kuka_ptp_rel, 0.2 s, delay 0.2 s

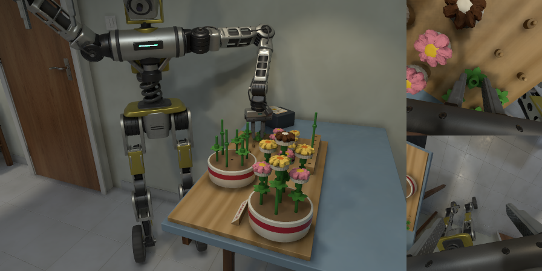R joints -25 141 52 80 -46 108 -149, 401 -268 552, 0 0 -100, 0 -100 0, 110. L joints 65 97 -109 118 -112 50 23, 229 431 48, 0 0 -100, -10 -99 0, 28. Torso joints 472. Base. Camera 1354 -16 572, -90 16 -40, 19 98 -4

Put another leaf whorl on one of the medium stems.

; hold
